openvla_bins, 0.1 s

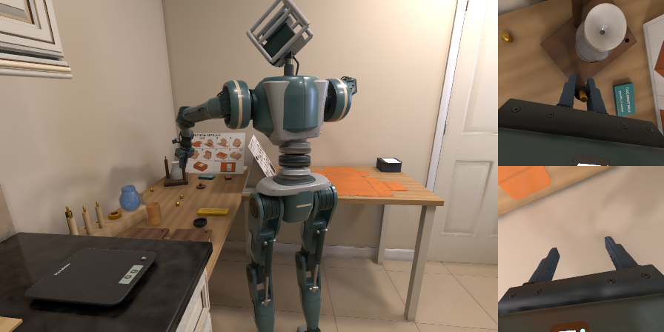R 436 -342 1736, 15 71 69, -97 -4 25, 80. L -409 -2 1563, -25 85 46, 62 -23 75, 19. Base. Camera 536, -3 -96 -28

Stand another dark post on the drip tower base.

128 128 128 128 128 128 186 128 128 128 128 128 128 0 128 128 128
